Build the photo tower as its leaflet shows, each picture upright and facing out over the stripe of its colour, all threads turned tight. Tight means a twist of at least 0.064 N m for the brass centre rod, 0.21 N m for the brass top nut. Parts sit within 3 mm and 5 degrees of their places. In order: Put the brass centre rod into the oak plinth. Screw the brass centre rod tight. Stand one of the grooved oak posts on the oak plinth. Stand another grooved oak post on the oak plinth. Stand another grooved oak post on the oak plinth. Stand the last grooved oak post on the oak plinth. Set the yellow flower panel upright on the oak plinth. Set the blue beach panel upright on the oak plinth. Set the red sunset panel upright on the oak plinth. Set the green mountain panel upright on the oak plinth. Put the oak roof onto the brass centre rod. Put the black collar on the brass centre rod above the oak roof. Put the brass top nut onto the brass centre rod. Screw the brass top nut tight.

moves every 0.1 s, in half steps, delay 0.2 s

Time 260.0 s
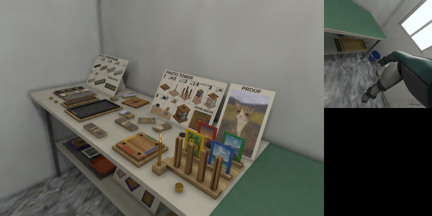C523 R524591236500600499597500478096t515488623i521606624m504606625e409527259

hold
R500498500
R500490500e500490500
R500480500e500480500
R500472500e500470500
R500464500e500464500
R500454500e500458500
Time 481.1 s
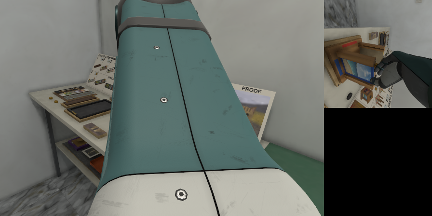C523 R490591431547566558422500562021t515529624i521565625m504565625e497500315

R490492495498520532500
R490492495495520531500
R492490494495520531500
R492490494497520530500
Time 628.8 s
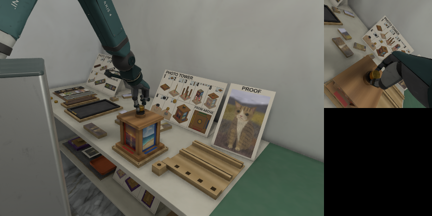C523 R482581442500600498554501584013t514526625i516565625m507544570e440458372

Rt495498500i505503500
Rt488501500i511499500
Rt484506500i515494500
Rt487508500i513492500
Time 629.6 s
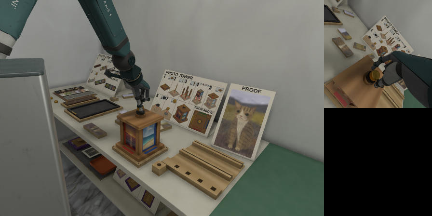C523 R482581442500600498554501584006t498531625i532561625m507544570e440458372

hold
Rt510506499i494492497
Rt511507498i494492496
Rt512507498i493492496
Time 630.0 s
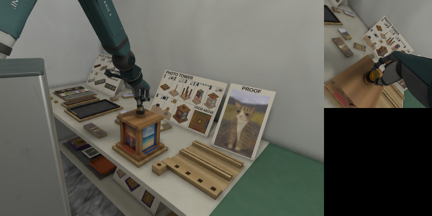C523 R482581442500600498554501584005t502532625i529560626m507544570e440458372

Rt513508497i493492496
Rt513509498i493492497
Rt512511497i494491497
Rt510512497i496490497
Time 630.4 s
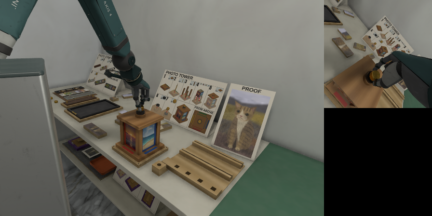C523 R482581442500600498554501584012t509527625i521564625m507544570e440458372

Rt504500500i496501500
Rt502497500i498504500
Rt501496500i499505500
Rt497497500i503504500
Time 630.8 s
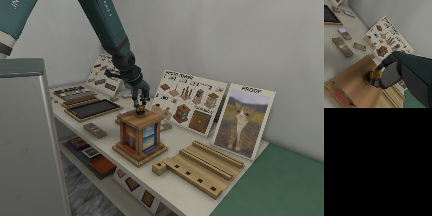C523 R482581442500600498554501584015t514526625i515566625m507544570e440458372

Rt491500500i509501500
Rt485504500i514496500
Rt485508499i514492499
Rt492509499i509492499
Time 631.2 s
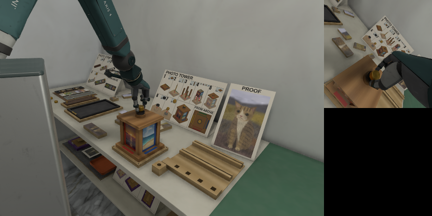C523 R482581442500600498554501584018t506524625i524569626m507544570e440458372

Rt501510500i501491499
Rt508512500i495489498
Rt509511499i493488497
Rt510507500i494492498
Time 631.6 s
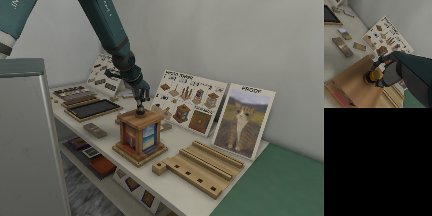C523 R482581442500600498554501584005t499533625i531560625m507544570e440458372

Rt510506499i494492497
Rt511506499i494492497
Rt511507498i493492496
Rt512508497i493492496
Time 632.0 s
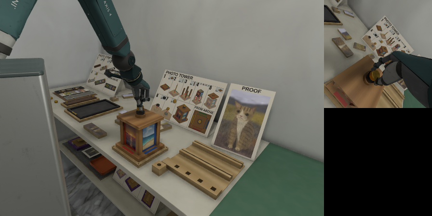C523 R482581442500600498554501584006t502532625i528560625m507544570e440458372

Rt513509497i493492496
Rt512510497i493491497
Rt511511497
Ri497490497
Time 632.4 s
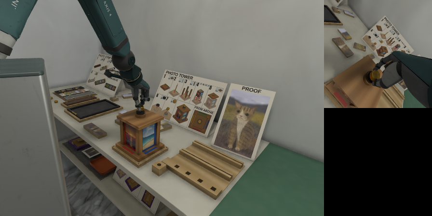C523 R482581443500600498554501584012t509527625i521564625m507544570e440458372

Rt503498500i498502500
Rt501496500i499505500
Rt499496500i501505500
Rt493498500i506503500
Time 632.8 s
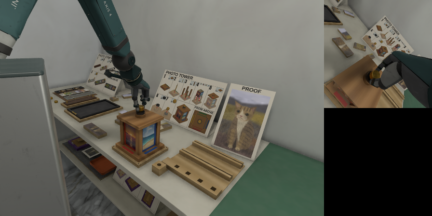C523 R482581442500600498554501584015t515525625i515566625m507544570e440458372

Rt487502500i512498500
Rt484507500i515493500
Rt488509500i511492500
Rt497510499i503491499
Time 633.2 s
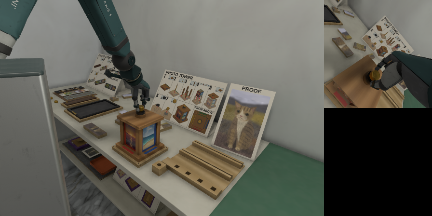C523 R482581442500600498554501584018t506524625i524568625m507544570e440458372

Rt506511499i496489498
Rt510512499i493488497
Rt510507500i494491498
Rt510506500
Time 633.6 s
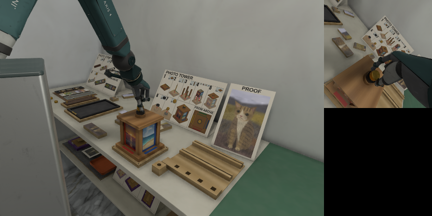C523 R482581442500600498554501584004t500533624i530559625m507544570e440458372

Rt510506499i494492497
Rt511507498i493492496
Rt512507498i493492496
Rt513509497i493492496
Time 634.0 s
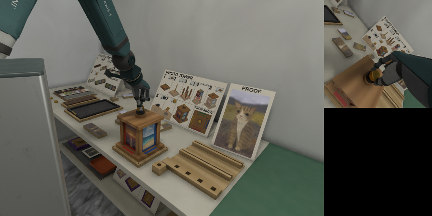C523 R482581442500600498554501584006t502531625i527560626m507544570e440458372

Rt513510497i494491496
Rt512511497i495491497
Rt510512497i497490497
Rt504499500i497502500
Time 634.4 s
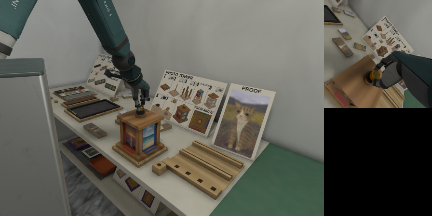C523 R482581442500600498554501584013t511527625i518564625m507544570e440458372

Rt502496500i498504500
Rt500496500i499505500
Rt496497500i504503500
Rt489501500i510500500
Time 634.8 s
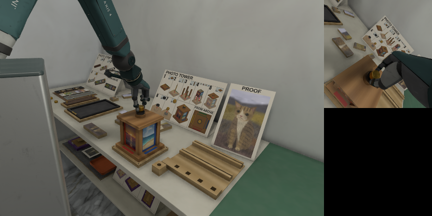C523 R482581442500600498554501584017t515524625i515567625m507544570e440458372

Rt485505500i515495500
Rt486508500i514492500
Rt493509499i506492499
Rt502511499i498490498
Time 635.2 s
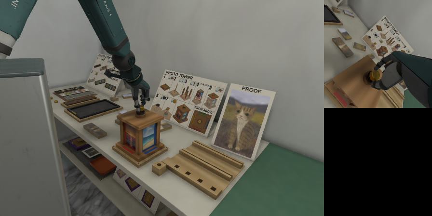C523 R482581442500600498554501584014t500526625i530565626m507544570e440458372

Rt508512499i493488497
Rt511508500
Rt510506500i495492498
Rt510506499i494492497
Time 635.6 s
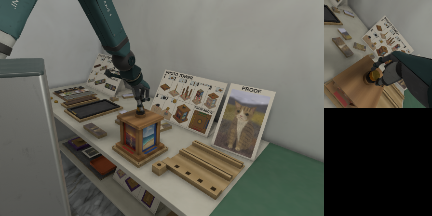C523 R482581442500600498554501584003t500534625i530559625m507544570e440458372

Rt511506499i494492497
Rt511507498i493492496
Rt512508497i493492496
Rt513509497i493492496
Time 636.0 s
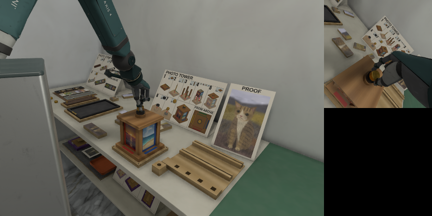C523 R482581443500600498554501584007t503530625i527561625m507544570e440458372

Rt513510497i494491497
Ri496490497
Rt505500500i496501500
Rt503498500i498503500
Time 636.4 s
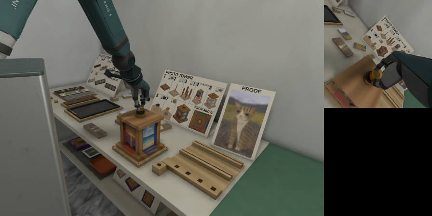C523 R482581442500600498554501584013t513527625i517565625m507544570e440458372

Rt501496500i499505500
Rt499497500i502504500
Rt492499500i508501500
Rt486503500i513497500
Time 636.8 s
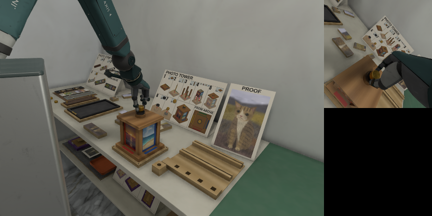C523 R482581442500600498554501584018t515524625i515568625m507544570e440458372

Rt484507500i514493500
Rt489509500i509492500
Rt499510500i502491499
Rt507512499i495489498
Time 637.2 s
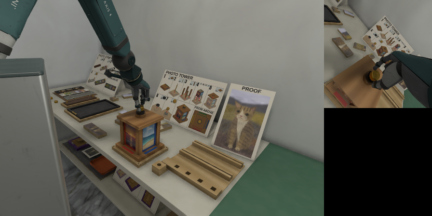C523 R482581442500600498554501584011t498528625i531564625m507544570e440458372

Rt510512499i493488497
Rt510507499i494491497
Rt510506499i494492497
Rt511506499
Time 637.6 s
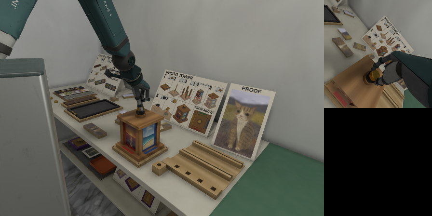C523 R482581442500600498554501584003t500534625i530559625m507544570e440458372

Rt512507498i494493496
Rt512508498i493493496
Rt513509497i493492496
Rt513510497i494491497
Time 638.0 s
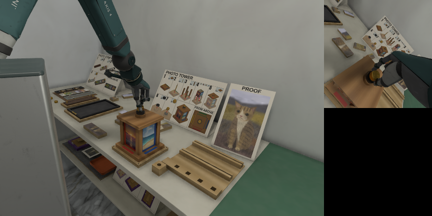C523 R482581442500600498554501584008t504530624i526562625m507544570e440458372

Ri495490497
Rt509512497
Rt504499500i497502500
Rt502496500i499505500
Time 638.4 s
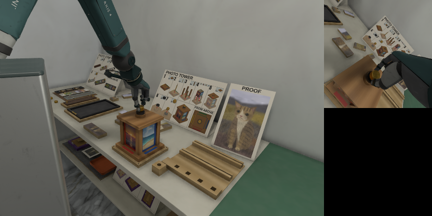C523 R482581442500600498554501584013t513527625i517565625m507544570e440458372

Rt500496500i500505500
Rt495497500i505503500
Rt488501500i511499500
Rt484506500i515494500
